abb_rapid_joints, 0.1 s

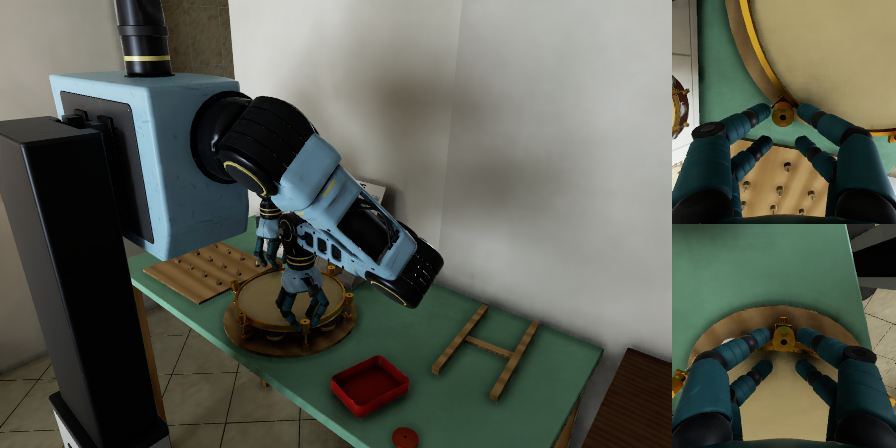R joints 39 27 -84 109 -138 88 106, 301 -37 79, 0 0 -100, -91 42 0, 24, tips 18 -20 131, 19 20 131, -19 20 131, -19 -20 131. L joints 71 48 -106 95 -107 61 -111, 438 222 80, -1 -1 -100, -97 -26 1, 24, tips 19 20 131, 19 -20 131, -19 -20 131, -19 20 131. Torso joints 862. Base. Camera -268 -658 651, 68 62 -38, 67 -74 0
T_ROB_R: MoveAbsJ [39.4,26.6,-84.5,109.4,-138.3,88.0,106.3], vmax, fine, tool0;
T_ROB_R: g_MoveTo 23.9;
T_ROB_R: Set_thumb [18.4,-20.3,130.6];
T_ROB_R: Set_index [18.6,19.8,130.9];
T_ROB_R: Set_middle [-18.6,19.5,130.6];
T_ROB_R: Set_ring [-18.6,-19.9,131.3];
T_ROB_L: MoveAbsJ [70.5,47.6,-106.2,95.1,-107.3,61.2,-111.2], vmax, fine, tool0;
T_ROB_L: g_MoveTo 24.0;
T_ROB_L: Set_thumb [18.8,19.7,131.2];
T_ROB_L: Set_index [18.6,-20.4,131.4];
T_ROB_L: Set_middle [-18.6,-19.6,130.8];
T_ROB_L: Set_ring [-18.6,19.6,130.8];
Set_torso [861.7];
Set_base [0.0,0.0,0.0];

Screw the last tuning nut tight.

T_ROB_R: MoveAbsJ [39.4,26.0,-84.3,108.8,-138.2,88.3,106.7], vmax, fine, tool0;
T_ROB_R: g_MoveTo 17.0;
T_ROB_R: Set_thumb [18.4,-16.9,130.6];
T_ROB_R: Set_index [18.6,15.8,131.9];
T_ROB_R: Set_middle [-18.6,15.8,130.6];
T_ROB_R: Set_ring [-18.6,-14.9,131.3];
T_ROB_L: MoveAbsJ [70.7,47.9,-106.4,95.3,-107.8,61.3,-111.5], vmax, fine, tool0;
T_ROB_L: g_MoveTo 14.0;
T_ROB_L: Set_thumb [18.8,15.4,131.2];
T_ROB_L: Set_index [18.6,-15.1,131.3];
T_ROB_L: Set_middle [-18.6,-15.9,131.7];
T_ROB_L: Set_ring [-18.6,15.9,131.7];
